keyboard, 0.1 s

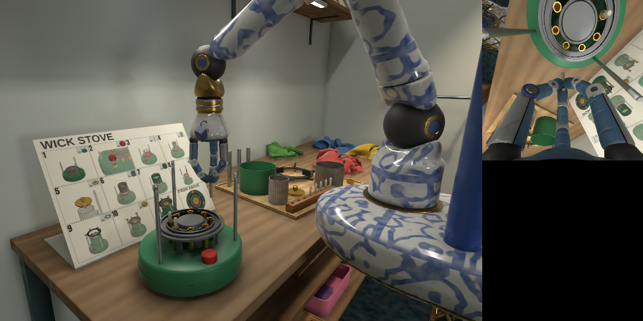R -68 212 666, 0 100 0, -82 0 58, 3, tips 0 -7 147, 8 5 147, -10 5 146. Base. Camera 394, 0 25 97, 100 -1 0

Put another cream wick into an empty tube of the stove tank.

> a17 r1 s13 x3
